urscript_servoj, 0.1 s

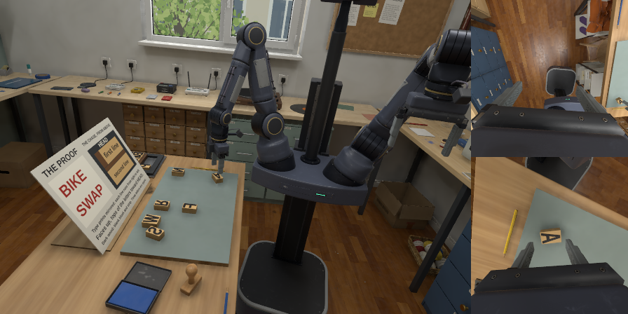R joints 50 -2 -3 143 -29 26 -158, 172 -372 81, 0 0 -100, 76 65 0, 64. L joints -16 15 0 69 -20 101 13, 443 220 414, 0 0 -100, 0 -100 0, 110. Torso joints 574. Base. Camera 1176 -52 667, -87 -21 -45, -28 96 8
servoj([0.8663, -0.0351, -0.0536, 2.4982, -0.5122, 0.4458, -2.7529]) # right
rq_move(106) # right
servoj([-0.2850, 0.2612, -0.0045, 1.2126, -0.3409, 1.7587, 0.2319]) # left
rq_move(0) # left
set_torso([0.574])
set_base([0.000, 0.000, 0.0000])

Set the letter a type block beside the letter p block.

servoj([0.8623, 0.0071, -0.0473, 2.5199, -0.5856, 0.3954, -2.6929]) # right
servoj([-0.2845, 0.2603, -0.0046, 1.2134, -0.3404, 1.7581, 0.2314]) # left
